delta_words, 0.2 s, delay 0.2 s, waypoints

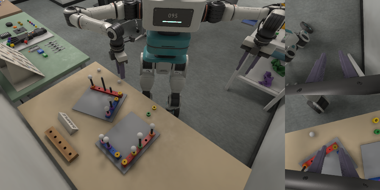R -121 628 670, 0 100 0, 44 0 -90, 37. L 544 576 652, 0 100 0, 75 0 -67, 37. Base. Camera 804, 0 77 63, 100 0 0

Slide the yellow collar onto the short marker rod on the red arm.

R left 1 down 1 ccw 1 L near 1 tipnear 1 B429499527
